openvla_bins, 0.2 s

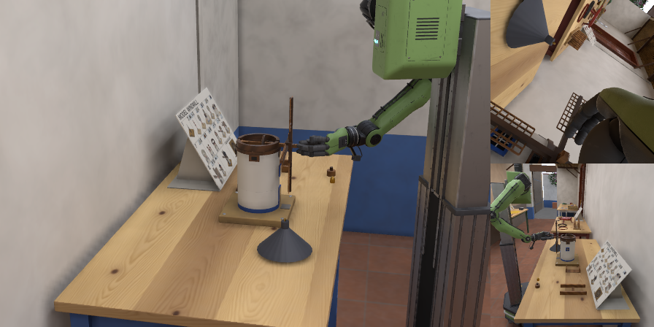R 173 -53 1972, -98 -4 20, -21 32 -93, 40, tips 14 19 124, 24 74 125, 6 74 125, -10 41 66. Base. Camera 1643, 0 -94 -34

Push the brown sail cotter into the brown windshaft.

139 128 127 127 130 127 108 128 128 128 128 128 128 128 128 128 128 128 128 128 128 128
